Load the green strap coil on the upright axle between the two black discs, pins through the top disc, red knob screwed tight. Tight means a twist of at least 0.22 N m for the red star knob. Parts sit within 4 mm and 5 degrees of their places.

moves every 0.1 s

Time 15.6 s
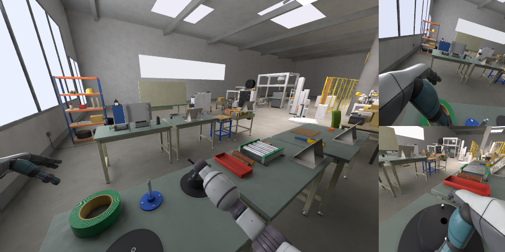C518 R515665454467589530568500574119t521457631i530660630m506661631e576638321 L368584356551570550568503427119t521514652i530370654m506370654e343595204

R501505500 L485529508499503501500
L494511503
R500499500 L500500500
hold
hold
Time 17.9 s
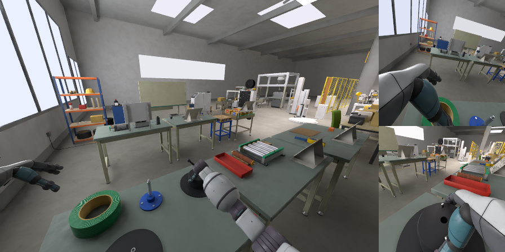C518 R515666455467589531568500574119t522471643i530640646m506640647e576638321 L364591358551571548566503425119t521514652i530370654m506370654e343596204

Rt500517507
Rt501519506i499483506m500491503
Rt501519506m500491504
Rt501519506i499482507m500490504
Rt501519505
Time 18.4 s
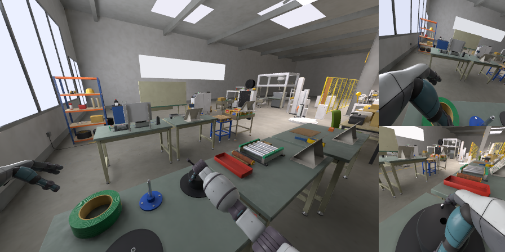C518 R515666455467589531568499573119t521477646i530637648m505637649e576638321 L364591358551571548566503425119t521514652i530370654m506370654e343596204

Ri499481506
hold
hold
R498495500 L489519506499503500500
R497488499 L479538512499506501500
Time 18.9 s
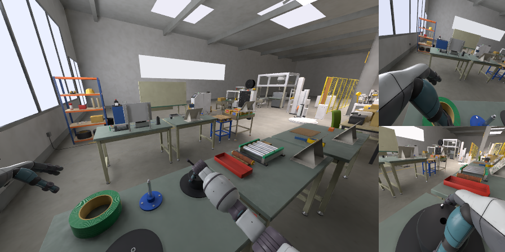C518 R515666454467589531568499574119t521478647i531638649m505638650e576638321 L362593359552571547565503424119t521514652i530370654m506370654e343597204

R492475498499499501500 L473551515498507501500
R486462495500497501500e500490508 L472548514499507501500
R478454489500496501500e498489509 L473547513499506501500
R473451483499495500500e494490510 L474548512498506502500
R467453480499494500500e490493510 L475551512498506502500
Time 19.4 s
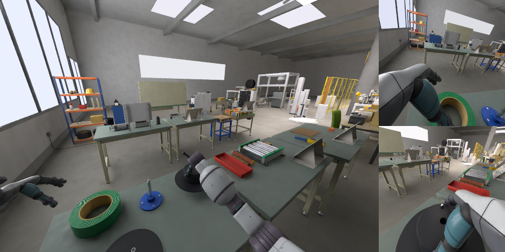C518 R507650450465589529564500577119t521478647i530638649m505637650e574635324 L349618366556574538555502416119t521514652i530370654m506370654e347604211

R464453481500493500500e488492511 L474548514499506501500
R462457481499493500500e485491511 L474550514498506501500
R462456481499493500500e483490512 L475549513498506502500
R462455480499493500500e481488513 L478546511499505502500
R462456479500493500500e480488513 L482543508499504502500
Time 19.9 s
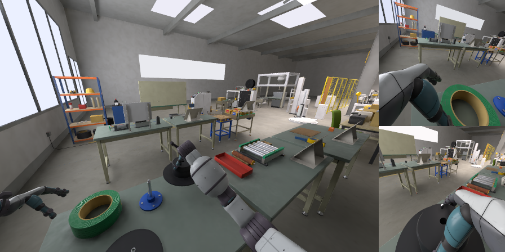C518 R488628440462589525555500584119t521478647i530638649m505637650e567631329 L337642372559575530545501411119t521514652i530370654m506370654e354611224

R461461478500493500500e479489511 L488537505499503501500
R458467478500493500500e476491510 L492529503
R455476477499493500500e474493507 L496520501
R452486474499493500500e473497503 L499513500
R450492473500493500500e473499500 L500505499500500501500
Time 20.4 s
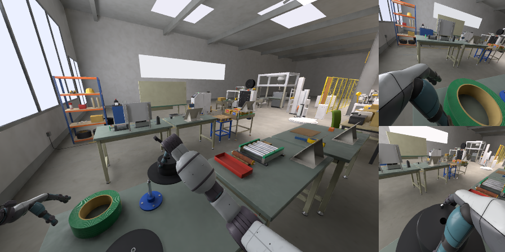C518 R463615427459589520544500590119t521478647i530638649m505637650e555628333 L333656375559576527542500409119t521514652i530370654m506370654e357615231

R449497472500493500500e472501498
R450501473499494500500e472502497
R451501474499494500500e472502497
R458500478500494500500e476501497 L500499500
R467501481500495500500t500517504i499479505m502491501e482501497
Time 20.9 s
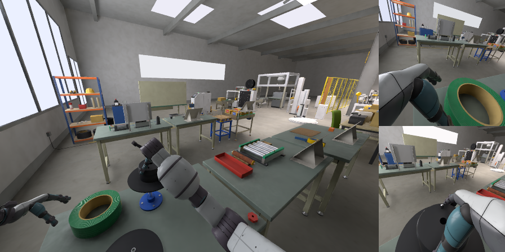C518 R440616415458589515534500594119t522478647i530638649m505637650e541628331 L333657374559576527542500409119t521514652i530370654m506370654e358615231

R480501488e492498500
R489500493500498501500e500496503
R497499497e504496503
Re503498501
hold
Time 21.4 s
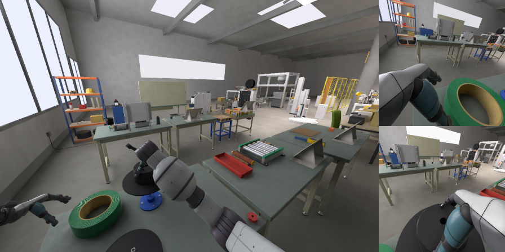C518 R435617412457589514531500595119t521477647i530637649m505637650e539627332 L333656375558576527542500409119t521514652i530370654m506370654e357615231

hold
hold
hold
hold
R502496499 L500498499
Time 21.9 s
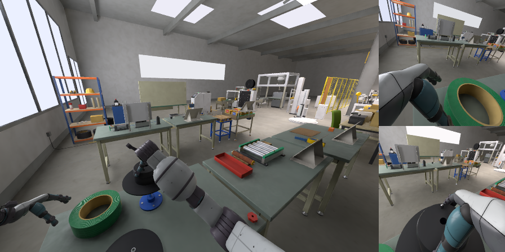C518 R435618412457589514531500595119t521477647i530637649m505637650e539627332 L333657375559576527542500409119t521514652i530370654m506370654e358615232

R502496498
hold
hold
hold
R501500500
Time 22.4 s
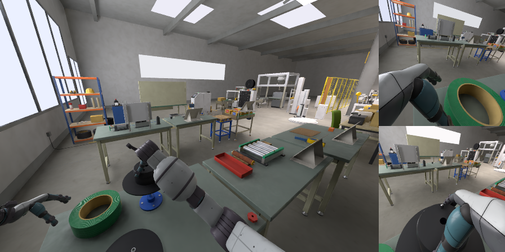C518 R435617412457589514531500595119t521477647i530637649m505637650e539627332 L333656375559576527542500409119t521514652i530370654m506370654e358615231

R501503501501500499500
R502507502502500499500
R502510502
R502512501
R501512499
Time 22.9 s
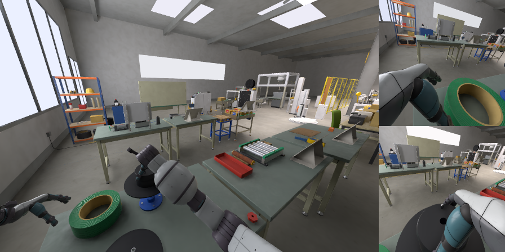C518 R435623413458589516531498595119t521477647i530637649m505637650e541630330 L333656374559576527542500409119t521514652i530370654m506370654e358615231

R501512499
R501513498
R501516499e506507495
R501520499e506508495
R501527499e507510492
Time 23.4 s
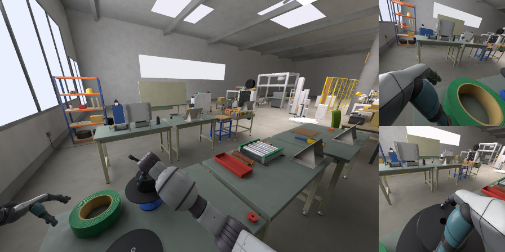C518 R436634413458589516531498595119t521478647i530637649m505637650e543633327 L333656374559576527542500409119t521514652i530370654m506370654e357615231

R501530499i499478506e506511490
R501531499e506511490
R501532499e506511490
R501531499e505511490
R500524499e504508492
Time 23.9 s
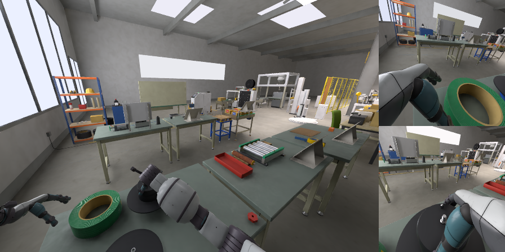C518 R436650413458589516531498595119t521478647i530637649m505637650e545639322 L333656374558576527542500409119t521514652i530370654m506370654e358615231

R501517499e503505494
R501513499e502504496
R500506500501501500500e501502498
R500503499
R501501499500500500500
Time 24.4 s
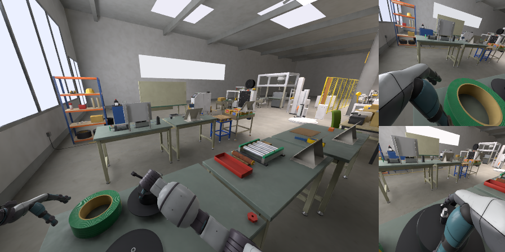C518 R435656413457589517532498595119t521478647i530637649m505637650e546641321 L333656375558576527542500409119t521514652i530370654m506370654e357615232

hold
hold
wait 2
R500497500
hold
L500498500
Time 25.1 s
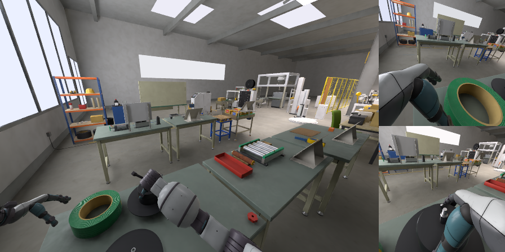C518 R436656413458589516532498595119t522477647i531637649m506637650e546641321 L333657374559576527542500409119t521514652i530370654m506370654e357615231

hold
R501497499
hold
hold
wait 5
R500499500t498516505i498482505m501494501 L501501500
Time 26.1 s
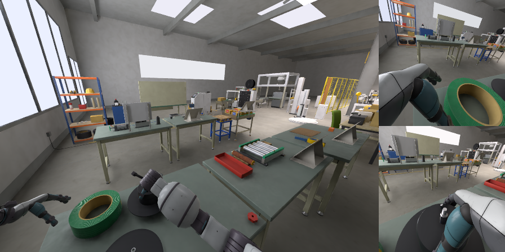C518 R436656413457589516532498595119t522477647i531637649m506637650e546641320 L333656374559576527542500409119t521514652i530370654m506370654e357615231

R499503500500501500500t499505502i499493502m501498500 L502502501
R499504500t501500500i500501500m500501500 L504505501
Rm500501499 L504506502
Rt500500499i500501499m500501499 L503507502
R500503500500501499500t499499499 L502503503
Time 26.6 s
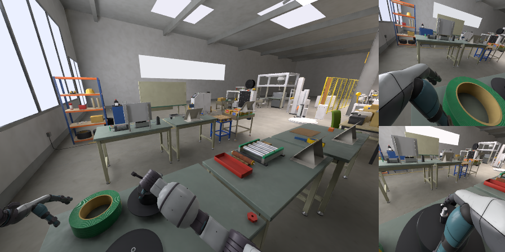C517 R435656413457589516532498595119t522476646i531640648m505639649e545641321 L335658375559576527542500409119t521514652i530370654m506370654e358616232

Rt500498498i500501498m500502498
R500501500500501500500t501494496i500506495m500507495 L500499501
R500494500500500500500t501489492i499511491m500510493
R499487500500498500500t498492495i499509493 L500499500
R497478500500497500500t499497498i499504497
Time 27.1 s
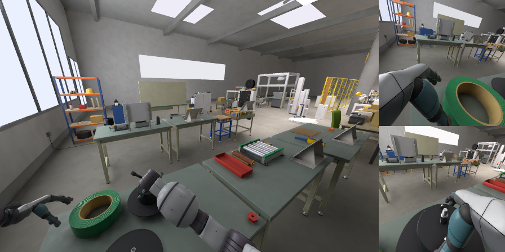C518 R435654413458589517532498595119t522464639i530649640m505648642e545641321 L335659375559576527542500409119t521514652i530370654m506370654e358616232

R494473498500496500500t499500500
R487471496500494501500
R480475493500491501500t500501500e494488511
R472486490499487501500t500501501m500501500
R467495489499484501500
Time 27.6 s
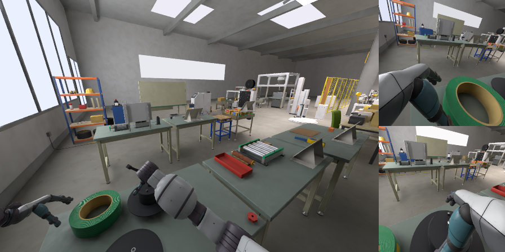C518 R428643410455589511519498598119t521465640i530650640m505650641e542636325 L335659376559576527542500409119t521514652i530370654m506370654e358616232

R464507488499482501500
R464512488499481501500
R464515488499481501500
R465516489500482502500e490495503
R466519489500483502500e489495503
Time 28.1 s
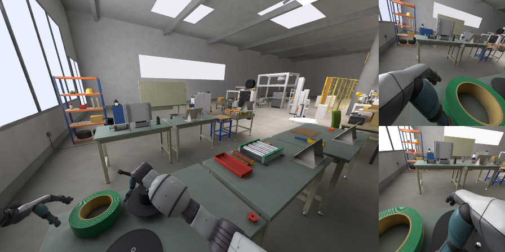C518 R409648403454589495488500599119t521466640i530650640m505650641e536633327 L335659376558576527542500409119t521514652i530370654m506370654e358616232

R470520490499485502500
R477518493499488502500
R484517495500492501500
R492514497500496501500
R496511498500498501500
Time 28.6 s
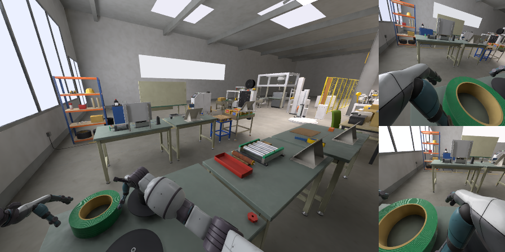C518 R399657399455588485469500595119t521466640i530650640m505650641e531632326 L335659375558576527542500409119t521514652i530370654m506370654e358616232

R500506500
hold
hold
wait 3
R500501501 L500501500
hold
